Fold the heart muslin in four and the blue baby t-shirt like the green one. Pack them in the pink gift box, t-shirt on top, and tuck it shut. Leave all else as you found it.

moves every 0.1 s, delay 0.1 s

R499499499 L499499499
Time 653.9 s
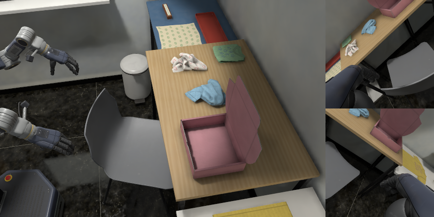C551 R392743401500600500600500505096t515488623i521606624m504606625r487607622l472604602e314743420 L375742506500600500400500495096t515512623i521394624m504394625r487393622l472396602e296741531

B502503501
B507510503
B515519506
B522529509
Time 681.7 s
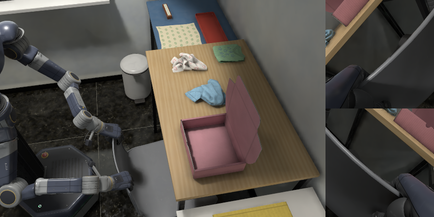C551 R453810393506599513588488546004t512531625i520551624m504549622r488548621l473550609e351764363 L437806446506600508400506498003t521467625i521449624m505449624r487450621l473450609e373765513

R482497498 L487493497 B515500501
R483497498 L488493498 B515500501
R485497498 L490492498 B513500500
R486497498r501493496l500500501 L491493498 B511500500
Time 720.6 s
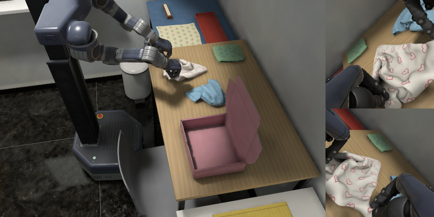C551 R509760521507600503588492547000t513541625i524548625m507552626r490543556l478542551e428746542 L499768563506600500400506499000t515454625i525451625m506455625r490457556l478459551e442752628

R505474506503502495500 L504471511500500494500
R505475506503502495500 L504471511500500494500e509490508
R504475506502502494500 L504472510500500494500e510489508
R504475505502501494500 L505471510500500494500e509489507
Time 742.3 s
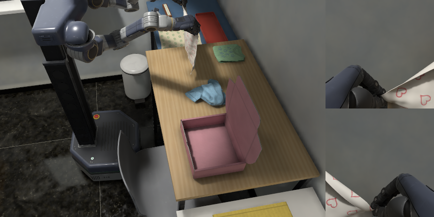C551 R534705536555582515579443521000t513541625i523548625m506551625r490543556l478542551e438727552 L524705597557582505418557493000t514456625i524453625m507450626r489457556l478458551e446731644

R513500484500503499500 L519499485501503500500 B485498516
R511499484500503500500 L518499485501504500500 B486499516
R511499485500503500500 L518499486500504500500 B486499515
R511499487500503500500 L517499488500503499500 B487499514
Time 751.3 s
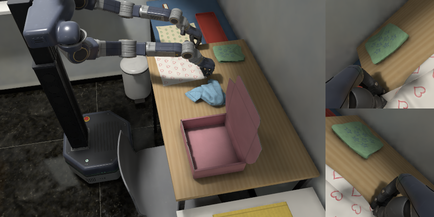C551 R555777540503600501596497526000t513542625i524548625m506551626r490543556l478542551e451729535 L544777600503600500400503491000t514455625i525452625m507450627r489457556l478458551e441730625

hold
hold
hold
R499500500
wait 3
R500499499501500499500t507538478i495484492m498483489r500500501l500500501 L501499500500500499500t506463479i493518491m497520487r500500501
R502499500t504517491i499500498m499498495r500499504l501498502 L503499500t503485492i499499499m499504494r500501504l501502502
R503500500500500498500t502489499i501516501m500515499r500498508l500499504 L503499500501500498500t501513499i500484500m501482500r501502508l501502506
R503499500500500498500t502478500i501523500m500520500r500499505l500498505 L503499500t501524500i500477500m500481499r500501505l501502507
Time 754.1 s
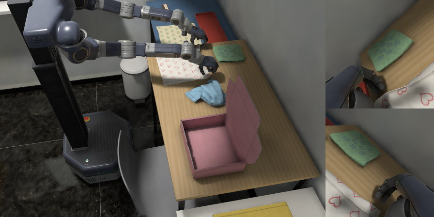C551 R558774542513599504594487530037t515521624i523573625m506573625r490540566l478539559e450730536 L550777601512599501401512496037t516479624i524427625m506427625r490460566l478461559e442729623

R488488512501493497500e492500508 L503497499500506498500
R491493516501493498500 L503497499499507497500
R495496519501493498500 L502497499499507497500
R496499520501494498500 L502498500500507498500
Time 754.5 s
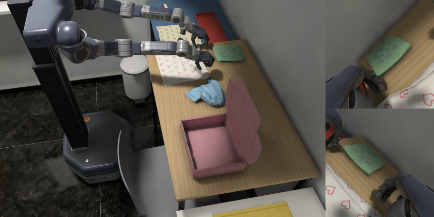C551 R553769548517598507590482540037t515521624i523573625m506573625r490540566l478539559e445731539 L552775601516599499401516505037t516479624i524427625m506427625r490460566l478461559e442729624

R496500520501494498500 L503498499500507498500
R496501521501494498500 L503498498500506498500
R497500520501494499500 L503499499500506498500
R497500520501494499500 L503499499500507499500
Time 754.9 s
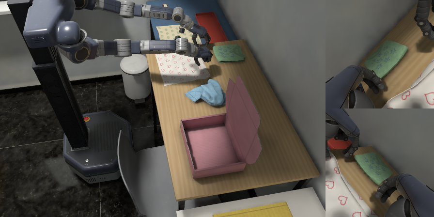C551 R552770557519598510585479548037t515521624i523573625m506573625r490540566l478539559e444732540 L554775601519598497403519515037t516479624i524427625m506427625r490460566l478461559e442729624

R497500520501494498500 L503499499499507499500
R498504520501495498500e502496502 L503500499499507498500
R500507518501497499500 L503501499500506498500
R502511515501498499500 L503503499500505498500
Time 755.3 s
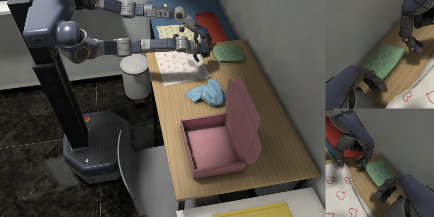C551 R551770566520597513580476554037t515521624i523573625m506573625r490540566l478539559e444731541 L556775601520598494406521525037t516479624i524427625m506427625r490460566l478461559e444728622

R504514510 L502505500500503499500
R503512506 L500505499
R502507503 L500503499
hold
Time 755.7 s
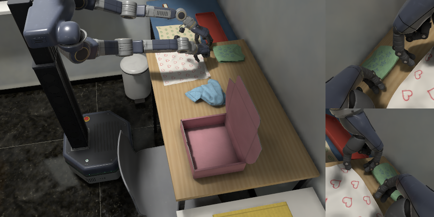C551 R552776572520597514579476556037t515521624i523573625m506573625r490540566l478539559e446730539 L558778601521597493407522530037t516479624i524427625m506427625r490460566l478461559e446727619

R499500500 Lt499500500
hold
hold
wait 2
R503499498
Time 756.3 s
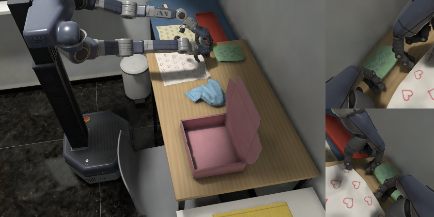C551 R553777572520597514579475556037t515521624i523573625m506573625r490540566l478539559e446730539 L558778601521597493407522530036t515479624i524427625m506427625r490460566l478461559e446726619

R508499496500501500500
R513499494500503500500
R515499493500503500500 Lt499501501
R514499489500504500500
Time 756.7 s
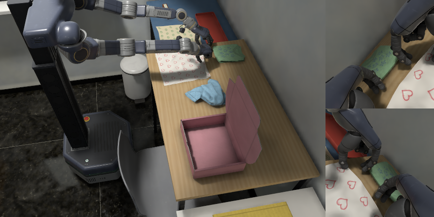C551 R556777571520597514580476554037t515521624i523573625m506573625r490540566l478539559e450728537 L558778601521597493407522530036t515479624i524427625m506427625r490460566l478461559e446726619

R512499486500504500500
R508500484500504500500 Lt499501500
R505499483500503500500
R504499482500503500500
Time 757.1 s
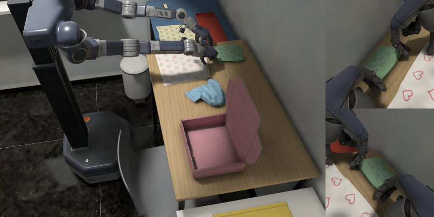C551 R562777566521597512583476550037t515521624i523573625m506573625r490540566l478539559e455726534 L558778601521597493407522530036t515479625i524427625m506427625r490460566l478461559e446726619

R503499481500504500500
R503500481500504500500
R504500482500504500500
R504499481500504499500
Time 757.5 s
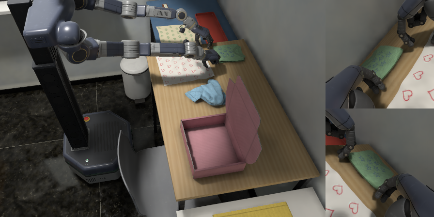C551 R564777558521597511586476545037t515521624i523573625m506573625r490540566l478539559e455727532 L558778601521597493407522530036t515479625i524427625m506427625r490460566l478461559e446726619

R504499482500504499500e504498496
R504499483501504500500e505496496
R505498482501504499500
R505499481500504499500
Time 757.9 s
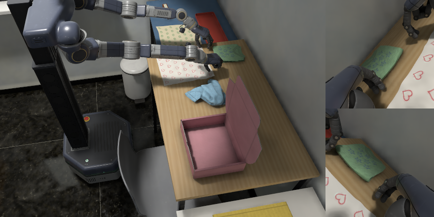C551 R567777551522597511588475540037t515521624i523573625m506573625r490540566l478539559e456727531 L558778601521597493407522530036t515479625i524427625m506427625r490460566l478461559e446726618

R505500483500504499500
R503499488500504500500
R501499492 Lt499502500
R500499496500501499500
